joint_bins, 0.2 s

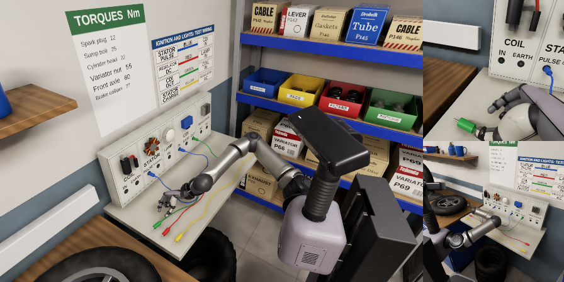R joints 112 45 69 114 -130 -51 128, 567 -19 46, 29 60 -74, 90 -43 0, 14, tips 12 21 105, 13 58 105, 5 37 62, -8 34 55. Torso joints 658. Base. Camera 234 553 810, 20 -80 -56, -97 -25 1

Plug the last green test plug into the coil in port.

123 118 128 122 122 128 135 44 128 128 128 128 128 128 128 128 128 128 128 128 128 128 128 128
